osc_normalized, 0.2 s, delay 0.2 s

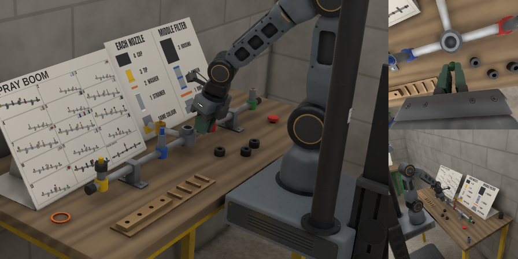R 357 43 100, 29 -2 -96, -9 -100 0, 11. Base. Camera -529 1365 798, 52 -75 -41, -81 -59 5

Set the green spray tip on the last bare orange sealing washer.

[0.036, -0.283, 0.092, -0.003, 0.000, 0.011, 0.83, 0.000, 0.000, 0.000]
